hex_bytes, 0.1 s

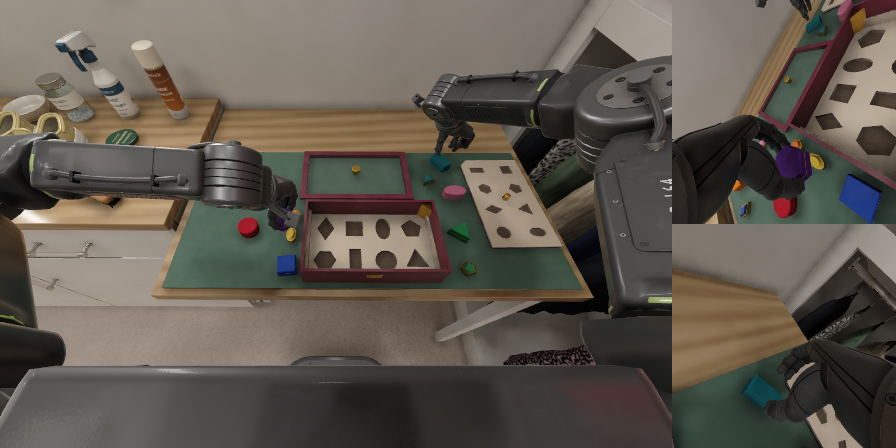R 298 468 539, 0 100 0, 89 0 46, 37, tips 12 15 105, 20 64 105, 5 64 105, -9 34 56, -18 33 50. L -107 415 285, -15 99 -7, -33 -12 -94, 38, tips 13 -13 104, 19 -64 105, 5 -63 106, -8 -35 47, -19 -36 43. Base. Head 0 57. Camera 538, 0 84 54, 100 0 0

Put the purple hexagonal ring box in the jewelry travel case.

8008008008008008008A38008008008008008008008008008008008008008008009448518127D280A6E2B4F800800800800800800800800800800800800800800800800800800800800
